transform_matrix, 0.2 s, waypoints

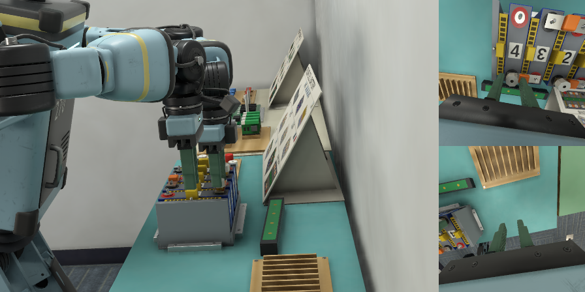R 376 -330 208, 0 -2 -100, -10 -99 2, 24. L 420 -106 134, 0 0 -100, 21 98 -1, 33. Base. Camera 440 -1474 572, -1 97 -26, 100 -1 -9
right matrix: 0.995 -0.103 0.002 0.376 -0.102 -0.995 -0.017 -0.330 0.004 0.017 -1.000 0.208; gripper: 0.024
left matrix: -0.978 0.210 -0.004 0.420 0.210 0.978 -0.004 -0.106 0.003 -0.005 -1.000 0.134; gripper: 0.033
base: 0.000 0.000 0.000

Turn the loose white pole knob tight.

right matrix: 0.995 -0.104 0.003 0.376 -0.104 -0.995 -0.006 -0.330 0.003 0.006 -1.000 0.208
left matrix: -0.764 -0.645 -0.005 0.420 -0.645 0.764 0.000 -0.106 0.004 0.003 -1.000 0.134
base: -0.001 0.000 0.000
